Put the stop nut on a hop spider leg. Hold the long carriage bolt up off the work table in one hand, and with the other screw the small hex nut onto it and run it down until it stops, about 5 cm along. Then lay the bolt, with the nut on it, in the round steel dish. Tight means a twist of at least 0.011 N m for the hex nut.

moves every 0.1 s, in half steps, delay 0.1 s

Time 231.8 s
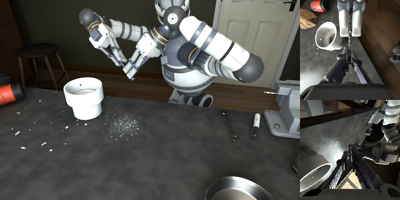C532 R466576434557549434556418487010e433569536 L478582422439579507555536575005e570570403

R500500500572564416500
R500500500572564418500
R501498502572562418500e511470507
R501498502574564416500
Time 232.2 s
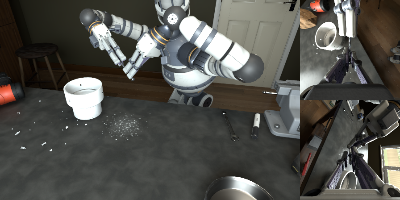C532 R467576434557550434497421438010e434564538 L478582422439579507555536575005e570570403

R500500500572564416500
R500500500572564416500
R500498500572562418500e518470502
R500498500572562418500
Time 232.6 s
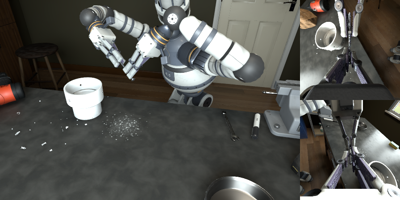C532 R467576434557550434429489430009e438556539 L478582422439579507555536575005e570570403

R500498500572564418511
R500498500572564418500
R500498500567560422500e521474499
R500500500544538450500
